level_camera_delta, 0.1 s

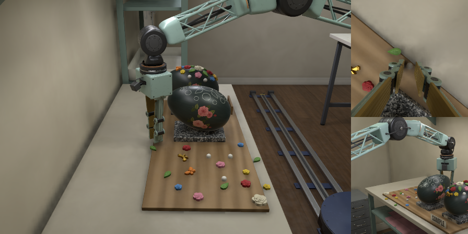R -77 541 998, 0 100 0, -51 0 86, 27. Base. Camera 1446, 0 43 90, 100 1 0

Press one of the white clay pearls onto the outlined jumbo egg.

R500505500500500500500 B500500500
